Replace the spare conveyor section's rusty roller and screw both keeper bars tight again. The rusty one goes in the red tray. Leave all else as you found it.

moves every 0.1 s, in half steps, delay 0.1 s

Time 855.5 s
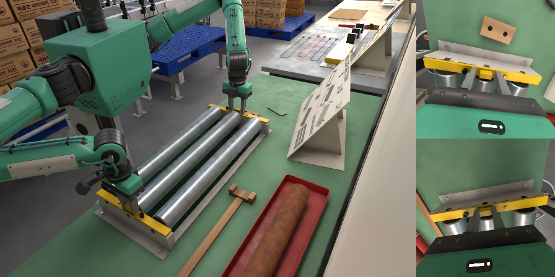C536 R434646379499600500418500557031e345583359 L520646503499600500583501444043e516545584

hold
hold
R501490502 L499494503
R501476502 L499484503
R501466502499490498478 L492468507500500500478
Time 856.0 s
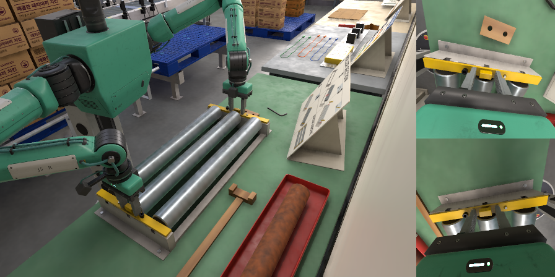C536 R434646379499600500418499557044e345583359 L520646503499600500583501444043e516545584

R502462499499472498500 L480454515
R507468495500446500500 L465454527
R511478494500422500500 L440462542502500499500
R509486495500406500500e520488495 L446478540e487488530
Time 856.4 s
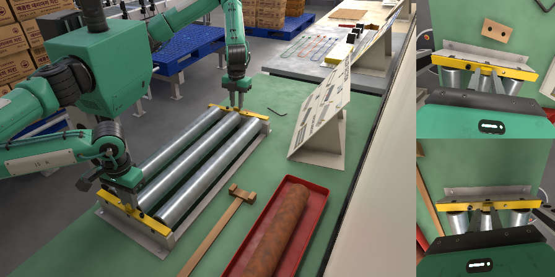C536 R436640378499600500408499539022e345582359 L518639505499600499583500444021e513541588

R516490492500400500500 L474506522
R523492488500398500500 L496520506
R521494486500398500500
R515490488499396498500
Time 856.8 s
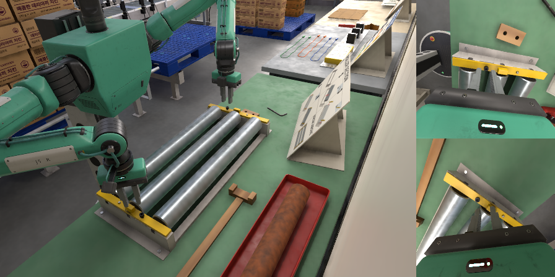C536 R439637376500600500405500470022e348580358 L511638510500600500583500444021e512539592

R512488492499398498500
R513490494500406500500
R513494494500420500500e518492498
R511502496500442500500e514492497
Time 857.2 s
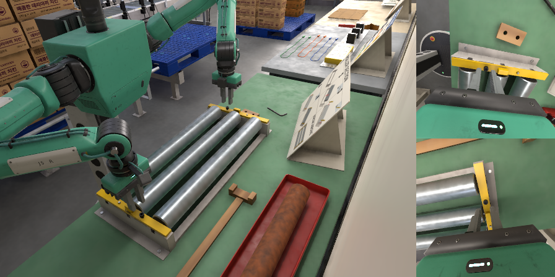C536 R442636373500600500448501414022e351580357 L510639510500600500583500444021e512539592

R506514498500468500500
R501518502
R497510503 L499498503
hold
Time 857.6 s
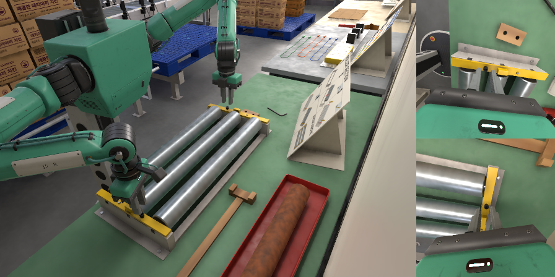C536 R444638372500600501474501403022e353580357 L511639510500600500583500444021e512540592

R498498501
hold
R498506501498498501500 L499506503500496500500
R497518499498496501500 L501518502500492500500
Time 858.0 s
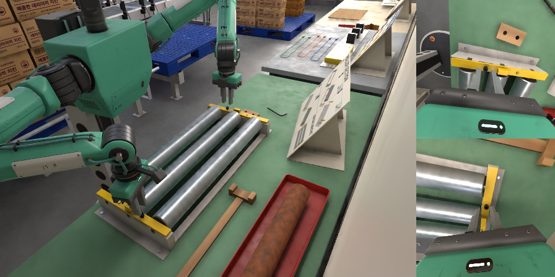C536 R444639372500600501474501403022e352580357 L511639510500600500583500444021e512540592

R497526499497496499500 L501528502500492500500
R498526501 L499528503
R499518503 L498520501500498500500
R499506503 L499508503
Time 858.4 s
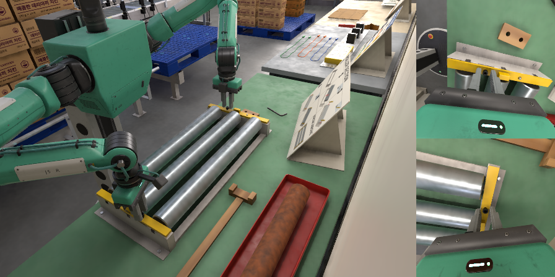C536 R444644372500600500476500403022e352581357 L511644510500600500585500448021e513541590

R499500503500500500478 L499500503500500500478
hold
hold
hold
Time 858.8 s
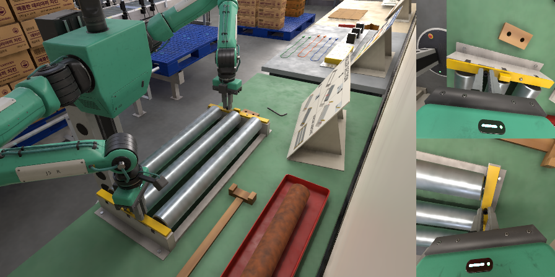C536 R444645372500600500476500403011e352581357 L511645510500600500586500448012e514542589

R498498501500526500500 L501500502500526500500
R498498501500574500500 L501500502500574500500e507518508
R498498501500610500500 L501500502500610500500
R498498501500622500500 L501500502500620500500
